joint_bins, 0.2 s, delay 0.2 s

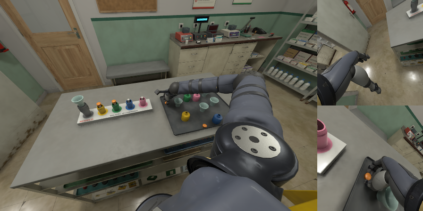R joints 79 76 -104 97 44 -48 75, 531 -490 19, 0 1 -100, 87 -50 0, 22, tips 15 27 125, 23 65 125, 6 62 126, -10 40 66, -22 39 59. L joints -29 68 73 118 85 -98 7, 349 506 295, 0 0 -100, -100 0 0, 96, tips 15 12 123, 21 -106 124, 4 -106 125, -13 -107 122, -28 -104 102. Torso joints 725. Base. Head -41 45. Camera 112 -53 579, 54 -46 -70, -65 -76 0

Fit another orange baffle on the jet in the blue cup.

133 130 131 133 133 121 123 15 128 131 127 128 130 127 128 126 127 128 128 128 128 128 128 128 128 128 128 128 128 128 255 128 128 128 128 128 128 128 128 128 128 128 128 128 128 128 128 128 128 128 128 128
